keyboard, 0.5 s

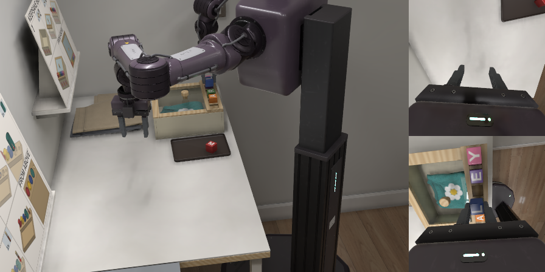R -29 931 1924, 0 100 0, 99 0 12, 29. L -260 899 1504, 0 100 0, 99 0 -12, 58. Base. Camera 1096, -3 52 85, 100 5 0

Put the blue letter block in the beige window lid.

R> d1 f25 w20 x29
